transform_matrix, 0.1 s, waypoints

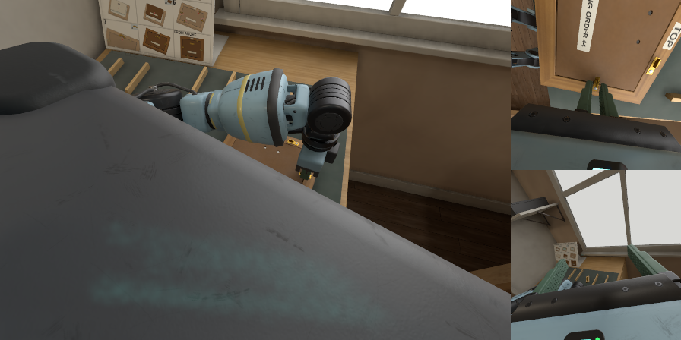R 437 -134 519, 71 69 -11, 69 -72 -7, 110. L 415 92 53, 0 0 -100, 98 19 0, 14. Base. Head 32 59. Camera 97 36 556, 43 27 -86, 53 -85 0
right matrix: 0.127 0.691 0.711 0.437 0.023 -0.719 0.695 -0.134 0.992 -0.072 -0.107 0.519; gripper: 0.110
left matrix: -0.192 0.981 -0.005 0.415 0.981 0.192 0.000 0.092 0.001 -0.005 -1.000 0.053; gripper: 0.014
base: 0.000 0.000 0.000
head: 0.563 1.031

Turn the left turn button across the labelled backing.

right matrix: 0.131 0.690 0.712 0.437 0.023 -0.720 0.694 -0.133 0.991 -0.075 -0.110 0.520
left matrix: 0.455 0.890 -0.006 0.398 0.890 -0.455 0.000 0.176 -0.003 -0.006 -1.000 0.063
head: 0.562 1.029
